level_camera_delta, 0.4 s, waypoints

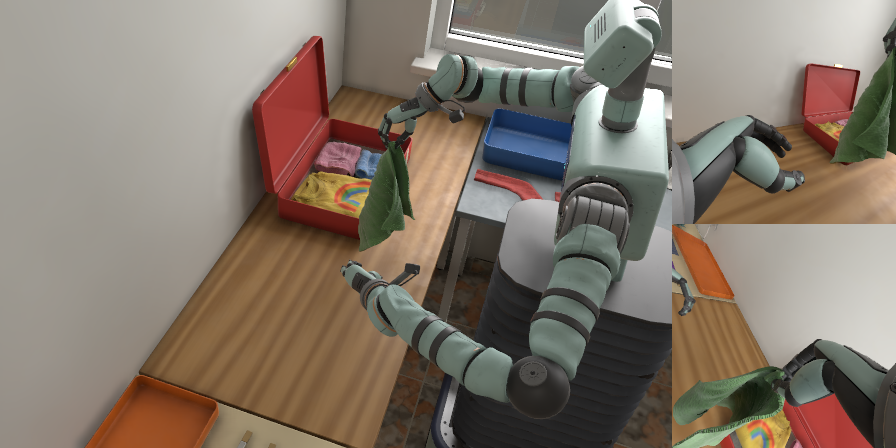R 164 811 1176, -9 100 0, -99 -9 -5, 0, tips 15 38 102, 13 52 105, 3 47 105. L 107 967 937, 28 61 74, 90 10 -42, 30, tips 12 -18 104, 18 -60 105, 3 -60 106. Base. Camera 1171, 3 67 75, 100 -4 0

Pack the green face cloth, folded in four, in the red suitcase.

R465511448500500500500t502522488i503479491m501492495 L529505536524494478499t500500500i500500500m500500500
